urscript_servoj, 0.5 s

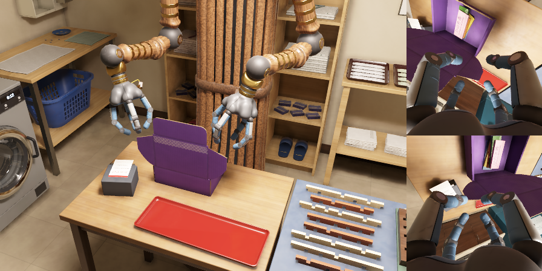R joints -9 -10 14 113 25 -94 -44, 500 -185 251, 17 37 -91, 69 62 38, 50, tips 0 -35 179, 35 0 178, 0 35 179, -34 0 178. L joints -37 -26 24 124 22 -80 -4, 432 157 250, 25 -29 -92, -89 31 -34, 82, tips 0 51 179, 50 0 179, 0 -51 179, -50 0 179. Torso joints 724. Base. Camera 1562 538 1026, -78 -32 -54, -38 92 0
servoj([-0.1567, -0.1822, 0.2445, 1.9808, 0.4376, -1.6437, -0.7748]) # right
rq_move(190) # right
set_thumb([0.000, -0.035, 0.179]) # right
set_index([0.035, 0.000, 0.178]) # right
set_middle([0.000, 0.035, 0.179]) # right
set_ring([-0.034, 0.000, 0.178]) # right
servoj([-0.6393, -0.4498, 0.4150, 2.1579, 0.3878, -1.4048, -0.0729]) # left
rq_move(148) # left
set_thumb([0.000, 0.051, 0.179]) # left
set_index([0.050, 0.000, 0.179]) # left
set_middle([0.000, -0.051, 0.179]) # left
set_ring([-0.050, 0.000, 0.179]) # left
set_torso([0.724])
set_base([0.000, 0.000, 0.0000])

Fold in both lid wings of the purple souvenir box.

servoj([-0.1567, -0.1835, 0.2443, 1.9824, 0.4379, -1.6437, -0.7746]) # right
rq_move(189) # right
set_index([0.036, 0.000, 0.179]) # right
set_middle([0.000, 0.035, 0.178]) # right
set_ring([-0.035, 0.000, 0.179]) # right
servoj([-0.7126, -0.2932, 0.6485, 2.0226, 0.5185, -1.5426, -0.5466]) # left
rq_move(149) # left
set_index([0.050, 0.000, 0.178]) # left
set_middle([0.000, -0.050, 0.179]) # left
